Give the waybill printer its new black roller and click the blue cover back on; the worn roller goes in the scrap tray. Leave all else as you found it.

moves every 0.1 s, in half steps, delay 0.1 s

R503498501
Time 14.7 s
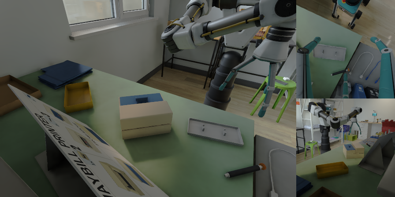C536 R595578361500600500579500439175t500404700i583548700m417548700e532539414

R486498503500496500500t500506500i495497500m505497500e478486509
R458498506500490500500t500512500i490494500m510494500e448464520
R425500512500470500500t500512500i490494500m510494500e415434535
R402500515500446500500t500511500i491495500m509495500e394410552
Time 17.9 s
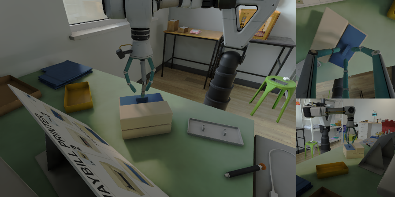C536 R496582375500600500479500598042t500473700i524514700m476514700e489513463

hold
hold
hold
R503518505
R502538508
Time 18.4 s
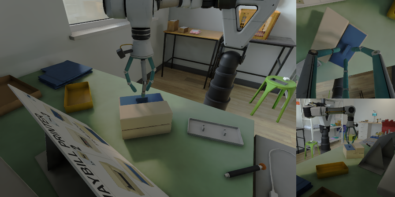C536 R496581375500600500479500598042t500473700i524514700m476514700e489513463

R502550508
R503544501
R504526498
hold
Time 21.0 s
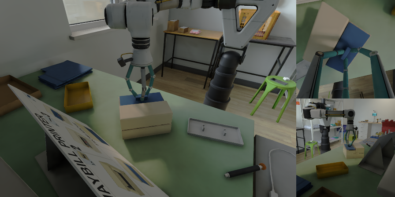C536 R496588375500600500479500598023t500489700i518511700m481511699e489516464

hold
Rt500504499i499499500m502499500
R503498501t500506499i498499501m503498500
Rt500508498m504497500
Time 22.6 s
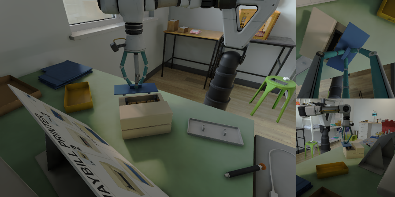C536 R488579386500600500480500598022t500490701i517512701m482511701e487512473

R428550600
R444586579e503518571
R461614556
R478618532
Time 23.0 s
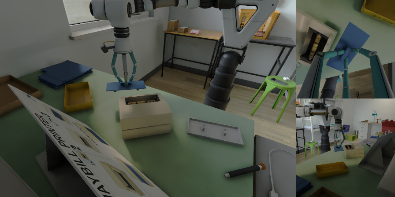C536 R476589401500600500480500598022t500490701i517512701m482511701e486513489

R490608516
R498580505
R504554503
R503528501
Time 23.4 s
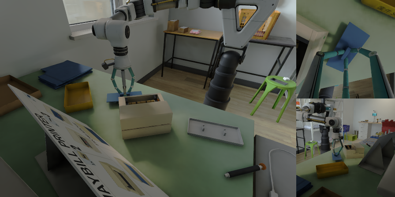C536 R474606404500600500480500598022t500490701i517512701m482511701e487518492

hold
R503504501t500502499i500498499m500498499
Rt500504497i500496497m500497498
Rt500506496i500494496m500496497
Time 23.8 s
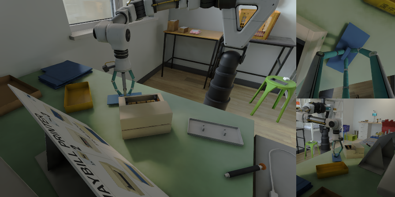C536 R474608404500600500480500598023t500489701i518512700m482512700e487519491

Rt500508496i499492496m501494497
Rt500504499i499496499m500497500
R503500501t500500501i500500502m500500502
Rt500499501i501501502m499501502
Rt500498501i502501502m498501501
Rt500497500i502501500
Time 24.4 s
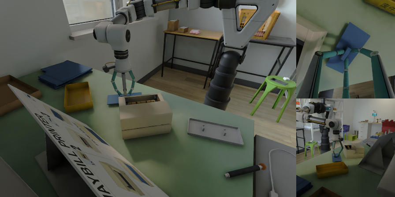C536 R474608404500600500480500598025t500488700i518513700m482513700e487520492

Rt500496500i503501500m496501500
Rt500486500i509504500m491504500
Rt500484500i510503500m489504500
Rt500485500i510503500m490504500
Ri507501500m493502500
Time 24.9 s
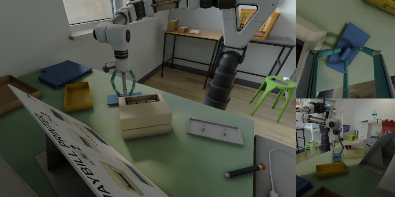C536 R474608404500600500480500598046t500473699i526516699m473516699e487520492

Rt500501500i498498500m502498500
Rt500504500
Rm503498500
Rt500503500i496498500m504498500
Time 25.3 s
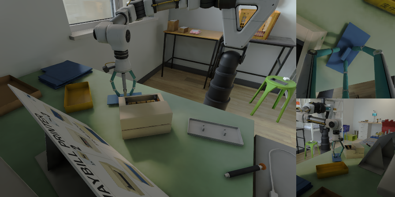C536 R474608404500600500480500598047t500472699i527515699m473515699e487520492

hold
Ri496498500
Rt500503499i496498499m504498499
Rt500516496i481489495m518490495
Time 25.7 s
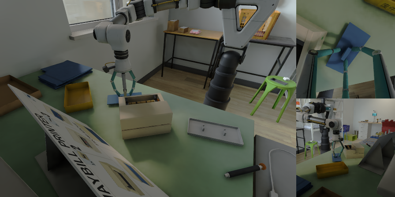C536 R474608404500600500480500598042t500474699i524514699m476514699e487520492

Rt500526491i469482488m531482488
Rt500495502i504502502m496502502
R503482501t500488503i515507505m485506505
R503458501t500487504i519508506m481508506
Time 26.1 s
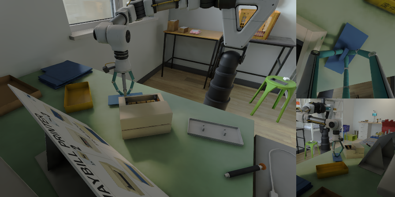C536 R474609404500600500480500598020t500481698i512508697m488508697e487520492

R505426497497500499500t500496501i506503502m494503502
R510396493492500497500t500501500i499500500m501500500
R521384480487500497500
R534388462482500496500i498499499
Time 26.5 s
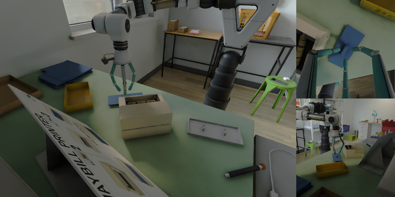C536 R474597404501600497480503598041t500473700i523514700m477513700e487517493

R551410442480500497500
R567438420478500496500t500501500
R579466405478500496500e498504461
R583488399477500494500e499512455
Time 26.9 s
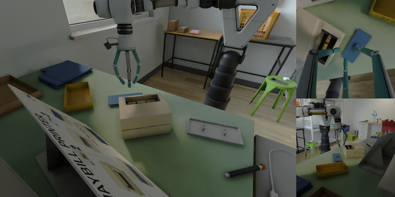C536 R482583393502599486480514597038t500474700i522513700m478513700e486513493

R577504409479500495500
R562518428
R543520453492500497500
hold
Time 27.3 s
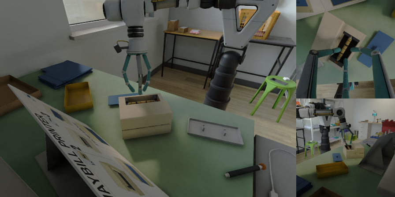C536 R494584378505597476481524595038t500475700i522513700m478513700e486515485

hold
hold
hold
R503530501
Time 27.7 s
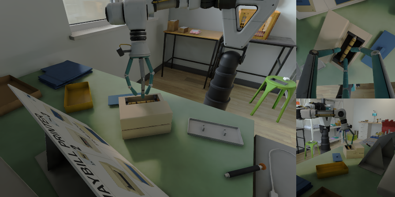C536 R496585376505597475481526595038t500475700i522513700m478513700e486517483

R503558501
R503568501
R502554499
R502530499
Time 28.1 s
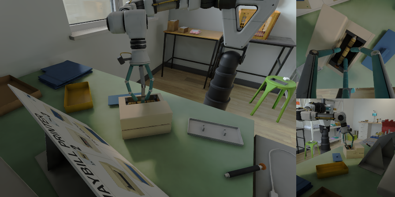C536 R496594376506597475481525595038t500475700i522513700m478513700e487519483

R503514501
hold
hold
hold
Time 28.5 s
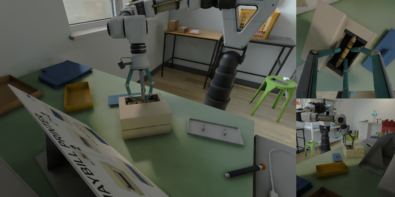C536 R496597376506597475481526595038t500475700i522513700m478513700e487521483

Rt500513500i496497500m505497500
hold
Rt500511500i496498500
Rt500506499
Rt500509498i497498500m503498499
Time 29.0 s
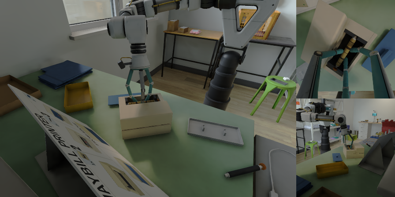C536 R496597376506597475481526595026t500485700i519511700m482511700e487521483

Rt500511497i496496499m504496498
Rt500513496i495494498m505494497
R503498501t500514495i494493498m505493497
Rt500515494i494491497m505491497
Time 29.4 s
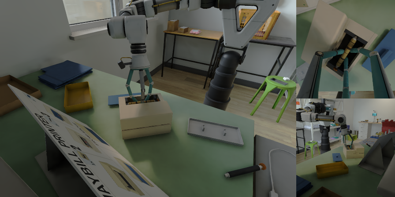C536 R496597376505597475481526595023t500488700i518511700m482512699e487521483

Rt500516494i493490497m505490498
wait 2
R503482501
R501466502
R499442503
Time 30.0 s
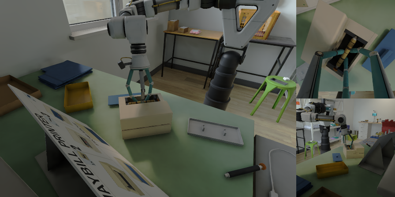C536 R496597376506597475481526595023t500488700i517511700m483511700e487521483

R492424506500504500500
R466418513502514499500
R435422522504528498500
R403440534507542496500
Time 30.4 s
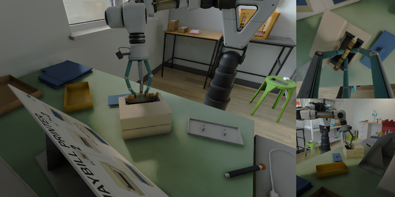C536 R494586377505597475483526595022t500489700i517511700m482511700e486517484

R380458542510554497500
R367476548510560497500
R363484548508564498500
R362492551506564499500e498484510
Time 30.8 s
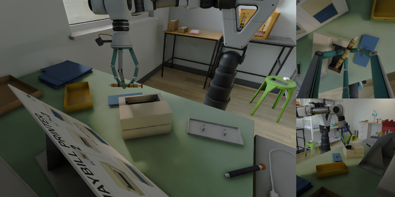C536 R475579383501598479510521597022t500489700i517511700m482511700e486513487

R361494549507564501500
R361496549505564502500
R361498549505564502500
R362506551504566503500
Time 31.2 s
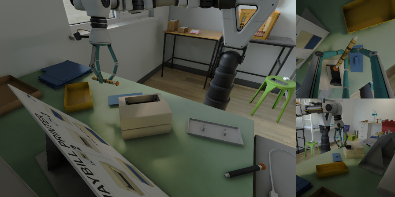C536 R451578391495598483544517588022t500489700i517511700m482511700e486511488

R364516550502566504500
R373538546503564505500
R386562541501564506500
R411594533501558506500
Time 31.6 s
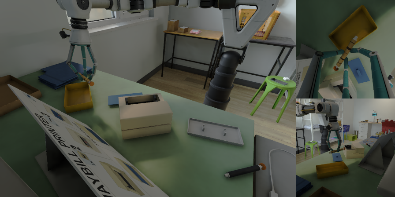C536 R428581399489599488573516566022t500489700i517511700m482511700e486510483

R438616523499552507500
R465618516498534505500
R486606507500520504500
R497580504
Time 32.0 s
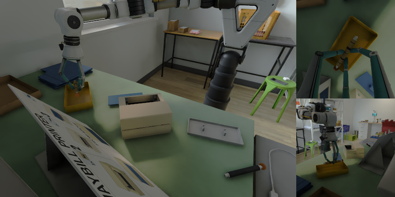C536 R415598404484598492589518541022t500489700i517511700m482511700e487516476

R503556501
R504530500
hold
hold
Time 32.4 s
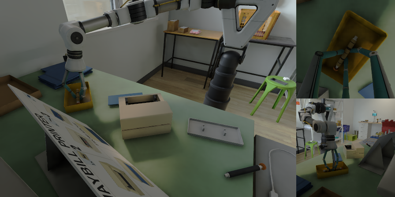C536 R414610404483598493591518538022t500489700i517511700m482511700e488521473

Rt500501500i500498500m500498500
Ri500497500m501497500
Rt500503499i500496499m501495499
Rt500503499i500498500m501498500
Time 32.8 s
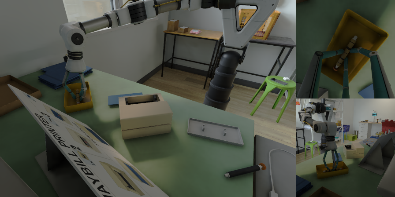C536 R414610404483598493590519538024t500486700i517511700m482511700e488521473

R503498501t500502499i499500500m500501500
Rt500501499i500501500m499501500
Rt500500499i501501500m498502500
Rt500499500i503502500m497502500
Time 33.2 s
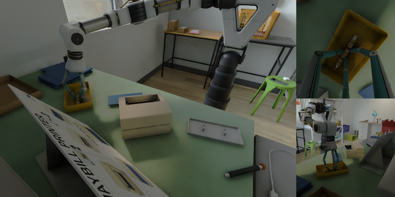C536 R414610404483598493590519538025t500486700i518511700m482512700e488522473

Rt500498500i504502500m497502500
Rt500487499i509505500m491505500
Rt500489499i510505500m490505500
Ri509504501m490504501
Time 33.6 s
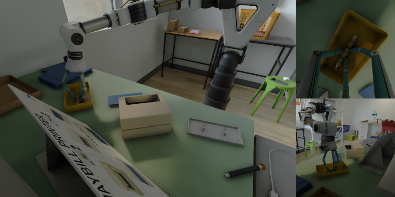C536 R414610404483598493590519538033t500481700i521513699m479513699e488522473

Ri507503501m493503501
Rm495502501
Rt500501500i503501500
hold
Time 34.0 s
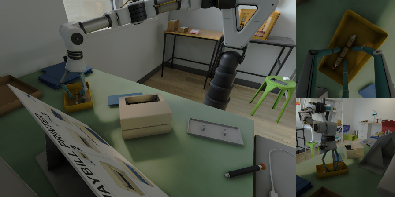C536 R414610404483598493590519538049t500473699i529516699m471516699e488521473

Rm498501501
Ri500500501m499501501
Ri499500501
Rm500500501
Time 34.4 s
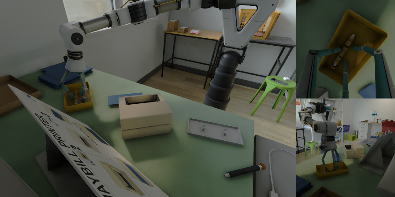C536 R414610404483598493590519538049t500474699i530516699m471516699e488522473

Ri498499500
Ri498499500m501500500
Ri497499500
Rm501500500
Ri497500500m502500500
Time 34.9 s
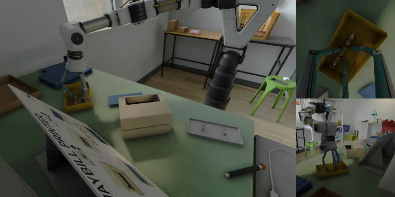C536 R414610404483598493590518538047t500474699i527515700m471516700e488522473

hold
hold
Rm502500500
hold
Rm502500500
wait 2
Rm502500501
hold
Ri500501500
Ri501500500
Ri500499500m500501500
R504484503
R504458503
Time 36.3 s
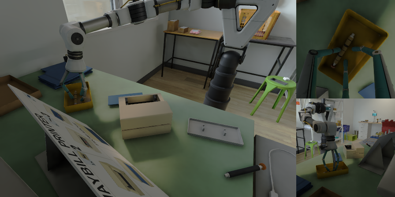C536 R414610404483598493590519538044t500474699i526515700m474515700e488522473

R508418498498498501500m499500500
R515380494500496500500i498499500m500499500
R536364482502490499500i497498500m501498500
R559366467504484500500m503498500
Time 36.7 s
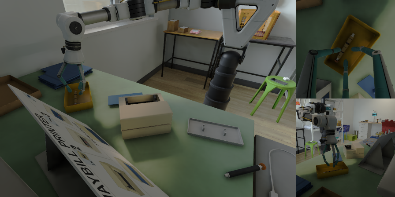C536 R415597404483598492590519540043t500474699i524514700m474515700e487517476

R587390451504478500500
R610418439506472499500m502499500
R626448430507468496500
R636472423507466496500
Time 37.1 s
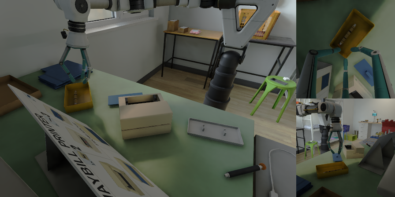C536 R429580396483598493584518551039t500474699i522513700m477513700e486510479

R638486419507468496500
R639494421507468496500e506498459
R639496421505466497500
R639498421505466497500
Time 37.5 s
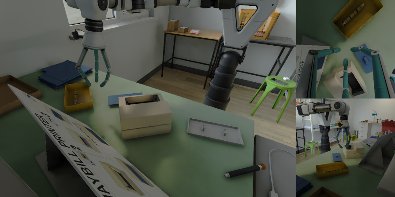C536 R451578383486599494573515567039t500474699i522513700m477513700e486509474

R639498421504466495500
R639498421504466495500
R639496421504466495500
R639496421505466497500
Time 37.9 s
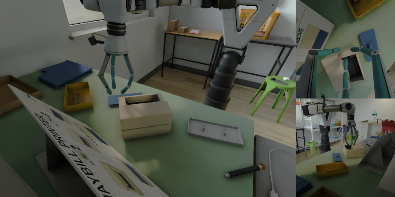C536 R474578370489599494559511580039t500474699i522513700m477513700e488509465

R638496419505466497500
R638498419505468497500
R638498422504468495500
R638498422503466496500
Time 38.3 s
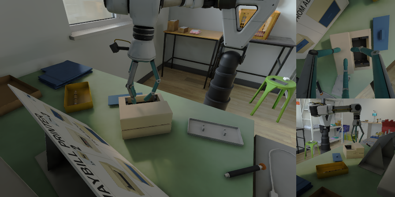C536 R496578356491600495543508590039t500474699i522513700m477513700e493510450

R638498422503466496500
R639498421503466496500
R639498421503466496500
R639496421503466496500
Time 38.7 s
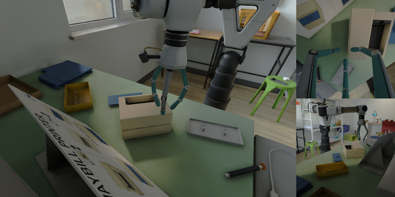C536 R519578343494600496525505597039t500474699i522513700m477513700e501510435

R639496421501466497500
R639496421501466497500
R639500421501466497500
R637502420501466497500
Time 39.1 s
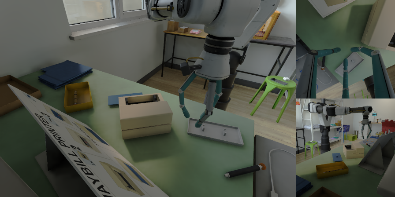C536 R542578330497600497506503600039t500474699i522513700m477513700e514510419

R636512423501468497500
R632528425501468497500
R621554433499472498500
R601584443499476498500
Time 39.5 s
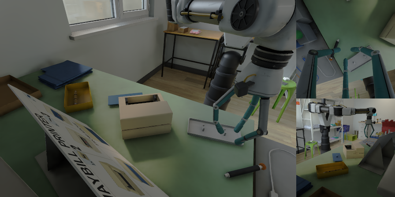C536 R564581318499600498487502599039t500474699i522513700m477513700e532510405

R572600461499484498500
R542596476497490499500
R521572489
R510540497
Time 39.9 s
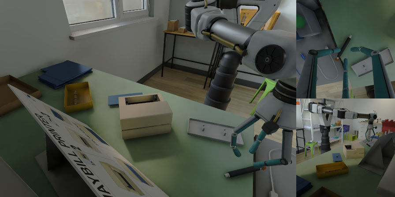C536 R575596311500600498478502598039t500474699i522513700m477513700e548516398

hold
hold
R501500502500500500500
hold
